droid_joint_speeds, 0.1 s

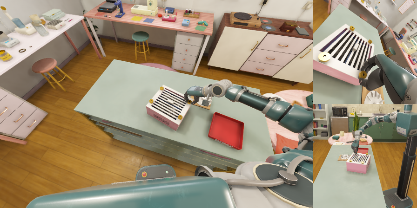R joints 46 70 -70 102 84 -36 -20, 493 -252 133, 1 0 -100, 71 71 1, 19, tips 15 27 124, 24 62 125, 7 60 126, -10 42 57, -22 42 51. Torso joints 821. Base. Head -5 58. Camera 122 -12 728, 53 -4 -85, -9 -100 0

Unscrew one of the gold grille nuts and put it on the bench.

[0.06, -0.25, 0.20, -0.52, 1.04, -0.85, -1.97, 0.96, 0.000, 0.000, 0.000, 0.000, 0.000, 0.000, 0.000, 0.000, 0.000, 0.000, 0.000, 0.000, 0.000, 0.000, 0.000, 0.000, 0.000, 0.000, 0.00, 0.00, 0.00]
